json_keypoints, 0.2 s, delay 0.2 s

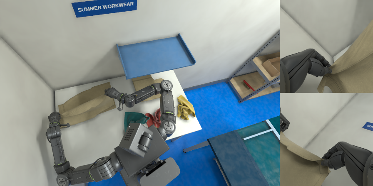R 511 8 251, 58 33 -74, 65 36 67, 0, tips 14 35 105, 18 47 107, 5 47 106, -11 39 102, -23 39 92. L 575 376 160, 40 -4 -92, -91 8 -40, 0, tips 13 -33 105, 18 -45 106, 4 -44 106, -11 -39 103, -24 -40 92. Base. Camera -6 106 1214, 37 -29 -88, -53 -85 6
{"right": {"points": [441.3, -31.1, 340.1, 505.0, 4.3, 244.2, 518.0, 11.6, 257.6], "thumb": [13.6, 35.1, 105.0], "index": [18.0, 46.8, 106.6], "middle": [4.6, 47.3, 106.3], "ring": [-10.5, 38.6, 101.8], "little": [-23.2, 39.5, 91.9]}, "left": {"points": [526.9, 380.4, 269.7, 565.9, 376.9, 155.8, 584.1, 375.2, 163.9], "thumb": [13.1, -32.9, 105.2], "index": [17.7, -45.3, 106.2], "middle": [3.8, -43.9, 105.8], "ring": [-10.8, -39.3, 103.0], "little": [-23.5, -40.0, 91.7]}, "base": [0.0, 0.0, 0.000]}

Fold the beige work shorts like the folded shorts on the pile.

{"right": {"points": [439.9, -31.3, 340.2, 503.4, 4.9, 244.5, 516.3, 12.2, 257.9], "thumb": [20.9, 80.3, 70.9], "index": [15.1, 17.4, 90.1], "middle": [4.1, 31.6, 97.4], "ring": [-10.5, 39.1, 102.6]}, "left": {"points": [525.1, 381.4, 270.0, 564.5, 377.8, 156.3, 582.7, 376.1, 164.4], "thumb": [20.3, -78.6, 71.8], "index": [14.7, -17.3, 90.2], "middle": [4.3, -28.9, 96.9], "ring": [-10.5, -38.0, 102.4], "little": [-23.5, -39.9, 91.7]}, "base": [-0.1, 0.0, 0.000]}
